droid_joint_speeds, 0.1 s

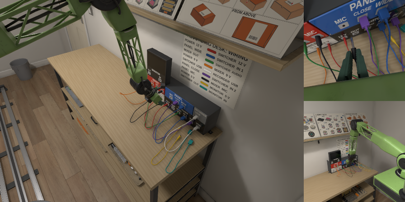R joints 0 69 99 2 -23 -1, 1000 1 917, 58 -1 -82, -2 -100 1, 12. Torso joints 971. Base. Camera 472 -699 1676, 42 64 -65, 84 -54 1

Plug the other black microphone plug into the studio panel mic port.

[0.02, 0.04, -0.28, -0.61, 0.25, 0.25, 1.00, -0.001, 0.000, 0.000, 0.00]
